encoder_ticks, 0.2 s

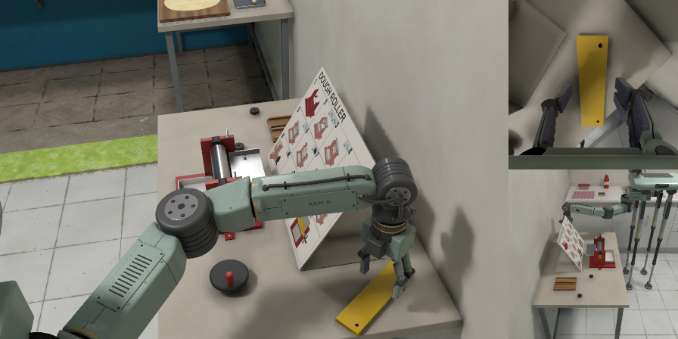R joints -59 98 87 67 -96 -95 134, 803 273 55, 2 0 -100, 62 -79 1, 71. Torso joints 604. Base. Camera 497 -384 889, 7 78 -62, 99 -14 -5
1375,3168,3036,2805,953,965,3571,71,604,0,0,2048

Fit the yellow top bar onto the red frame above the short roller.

1389,3163,3043,2781,959,961,3582,71,604,0,0,2048
